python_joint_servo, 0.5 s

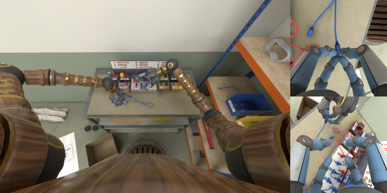R joints 47 36 -75 108 71 -81 45, 610 28 247, 0 71 -70, 100 0 0, 58, tips 0 -39 179, 39 0 179, 0 39 179, -39 0 179. L joints 52 84 -128 117 67 -52 127, 516 199 97, 0 -15 -99, -58 -81 12, 7, tips 0 17 177, 17 -3 177, 1 -10 173, -11 2 173. Torso joints 573. Base. Head 0 60. Camera 105 0 920, 50 0 -87, 0 -100 0
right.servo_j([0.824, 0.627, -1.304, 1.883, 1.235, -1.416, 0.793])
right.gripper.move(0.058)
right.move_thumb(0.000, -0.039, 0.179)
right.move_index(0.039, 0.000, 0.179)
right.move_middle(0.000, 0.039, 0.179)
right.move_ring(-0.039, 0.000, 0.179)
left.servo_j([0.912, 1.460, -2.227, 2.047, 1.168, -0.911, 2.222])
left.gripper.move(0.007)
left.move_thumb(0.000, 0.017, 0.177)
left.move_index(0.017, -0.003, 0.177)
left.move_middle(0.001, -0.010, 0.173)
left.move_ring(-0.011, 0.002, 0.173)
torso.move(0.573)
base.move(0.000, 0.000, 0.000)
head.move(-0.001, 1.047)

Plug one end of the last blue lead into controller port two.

right.servo_j([0.790, 0.620, -1.305, 1.860, 1.214, -1.393, 0.796])
right.move_thumb(0.000, -0.040, 0.179)
right.move_index(0.038, 0.001, 0.179)
right.move_ring(-0.040, 0.000, 0.179)
left.servo_j([1.111, 1.333, -2.067, 1.852, 1.760, -0.750, 1.361])
left.gripper.move(0.000)
left.move_thumb(0.000, 0.010, 0.173)
left.move_index(0.007, 0.004, 0.171)
left.move_middle(0.000, -0.008, 0.171)
left.move_ring(-0.008, 0.000, 0.171)
head.move(0.001, 1.048)
